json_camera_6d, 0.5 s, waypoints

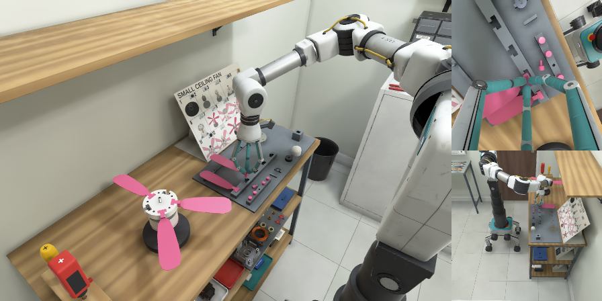R 75 68 999, 0 79 61, -12 61 -78, 4, tips 0 -8 199, 8 5 199, -8 5 200. Base. Camera 1544, 0 -79 -61
{"arm": {"position": [0.075, 0.068, 0.999], "rotation": [0.992, 0.075, -0.100, -0.125, 0.608, -0.784], "gripper": 0.004, "thumb": [0.000, -0.008, 0.199], "index": [0.008, 0.005, 0.199], "middle": [-0.008, 0.005, 0.200]}, "base": [0.000, 0.000, 0.000]}

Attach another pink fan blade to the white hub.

{"arm": {"position": [0.049, -0.014, 0.909], "rotation": [1.000, 0.001, -0.010, -0.009, 0.613, -0.790], "gripper": 0.006, "thumb": [0.000, 0.006, 0.194], "index": [-0.009, -0.006, 0.192], "middle": [0.010, -0.006, 0.191]}, "base": [0.000, 0.000, 0.000]}
